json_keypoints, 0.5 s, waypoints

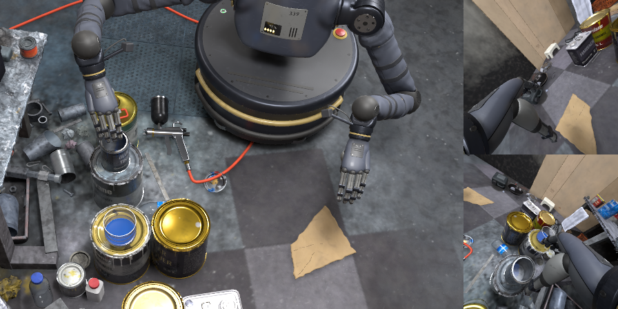R 513 -402 384, -1 7 -100, 86 51 3, 96, tips 15 -10 124, 21 103 125, 4 104 125, -12 104 122, -28 101 104. L 498 250 272, 26 0 -97, -97 0 -26, 96, tips 15 12 123, 21 -106 124, 4 -106 125, -13 -107 122, -28 -104 102. Camera 1608 -38 1976, -55 -2 -83, -17 98 9
{"right": {"points": [514.1, -410.8, 503.6, 462.7, -431.4, 382.4, 562.6, -372.6, 385.6], "thumb": [15.3, -10.0, 123.8], "index": [20.7, 103.4, 125.0], "middle": [4.1, 104.2, 125.3], "ring": [-12.4, 104.3, 121.9], "little": [-27.8, 101.4, 103.9]}, "left": {"points": [467.2, 250.1, 388.0, 442.0, 250.3, 257.1, 554.1, 250.2, 286.9], "thumb": [15.1, 12.0, 123.1], "index": [21.1, -105.6, 124.2], "middle": [4.0, -106.2, 125.3], "ring": [-12.6, -106.9, 121.5], "little": [-28.2, -104.4, 102.2]}}

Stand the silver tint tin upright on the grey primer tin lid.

{"done": true}
